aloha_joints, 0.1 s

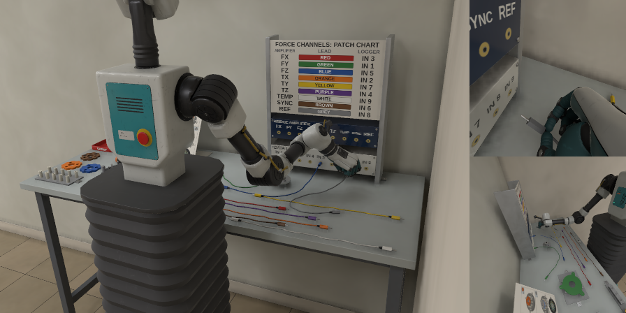R joints 30 11 63 -29 -72 100, 584 -438 68, 40 -2 -92, -4 -100 0, 0, tips 18 37 106, 19 53 108, 7 45 64, -10 42 57, -22 41 52. Torso joints 439. Base. Camera -923 -695 736, 84 41 -36, 42 -91 -5
[0.526, 0.191, 1.102, -0.504, -1.262, 1.745, 0.00, 0.018, 0.037, 0.106, 0.019, 0.053, 0.108, 0.007, 0.045, 0.064, -0.010, 0.042, 0.057, -0.022, 0.041, 0.052, 0.439, 0.000, 0.000, 0.000]

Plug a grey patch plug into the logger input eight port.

[0.525, 0.189, 1.106, -0.507, -1.264, 1.745, 0.01, 0.018, 0.041, 0.104, 0.020, 0.049, 0.106, 0.007, 0.045, 0.065, -0.011, 0.042, 0.057, -0.022, 0.041, 0.052, 0.439, 0.000, -0.013, 0.000]
